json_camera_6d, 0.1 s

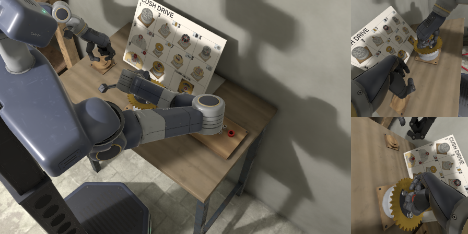R -134 -96 1424, 20 53 83, -10 -83 55, 7, tips 18 31 107, 18 63 108, 7 43 74, -10 40 66, -21 39 59. L -283 -217 1444, 3 75 66, -99 9 -5, 6, tips 18 -31 106, 18 -62 108, 6 -43 74, -10 -40 66, -21 -39 60. Base. Camera 1226, 0 -56 -83
{"right": {"position": [-0.134, -0.096, 1.424], "rotation": [-0.974, 0.199, 0.113, -0.105, -0.827, 0.553], "gripper": 0.007, "thumb": [0.018, 0.031, 0.107], "index": [0.018, 0.063, 0.108], "middle": [0.007, 0.043, 0.074], "ring": [-0.010, 0.040, 0.066], "little": [-0.021, 0.039, 0.059]}, "left": {"position": [-0.283, -0.217, 1.444], "rotation": [0.097, 0.651, -0.753, -0.995, 0.089, -0.051], "gripper": 0.006, "thumb": [0.018, -0.031, 0.106], "index": [0.018, -0.062, 0.108], "middle": [0.006, -0.043, 0.074], "ring": [-0.010, -0.040, 0.066], "little": [-0.021, -0.039, 0.060]}, "base": [0.000, 0.000, 0.000]}

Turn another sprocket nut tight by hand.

{"right": {"position": [-0.161, -0.095, 1.424], "rotation": [-0.973, 0.200, 0.114, -0.105, -0.828, 0.551], "gripper": 0.007, "thumb": [0.019, 0.031, 0.106], "index": [0.018, 0.062, 0.107], "middle": [0.007, 0.044, 0.073], "ring": [-0.010, 0.040, 0.066], "little": [-0.021, 0.040, 0.059]}, "left": {"position": [-0.284, -0.217, 1.444], "rotation": [0.097, 0.651, -0.753, -0.995, 0.090, -0.050], "gripper": 0.006, "thumb": [0.018, -0.031, 0.107], "index": [0.018, -0.062, 0.108], "middle": [0.006, -0.043, 0.074], "ring": [-0.010, -0.040, 0.066], "little": [-0.021, -0.039, 0.060]}, "base": [0.000, -0.001, -0.001]}
